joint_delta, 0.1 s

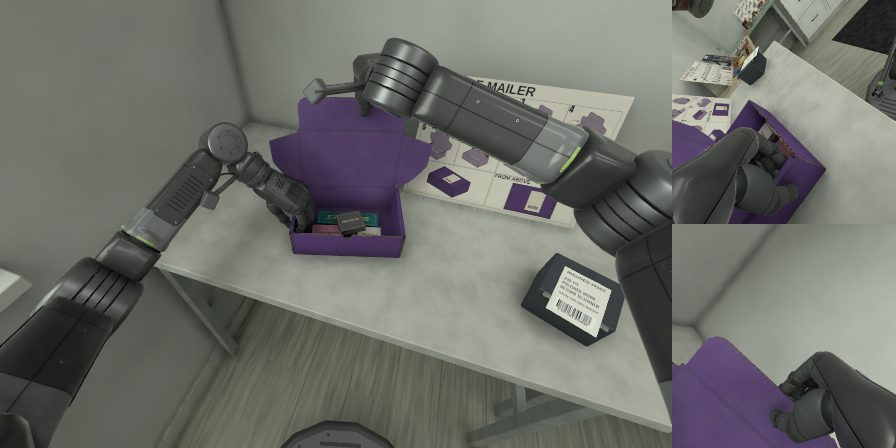R joints 91 20 -74 90 28 -72 60, 655 -19 281, 50 1 -87, 86 16 49, 6, tips 15 33 125, 21 55 127, 4 53 126, -12 57 121, -28 53 109. L joints 58 26 -40 77 83 -90 -73, 534 122 62, 15 -5 -99, 26 97 -1, 8, tips 15 -35 125, 21 -60 126, 4 -57 125, -13 -54 122, -28 -56 109. Torso joints 257. Base. Head 3 44. Camera 111 5 544, 67 4 -75, 5 -100 0

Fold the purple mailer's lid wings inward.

R500499500498499501500494t502520493i499488495m500497498r500492500l500497501 L500500500499500500499499t499500500i501500500m500505500r500503500l500503500 B500500500
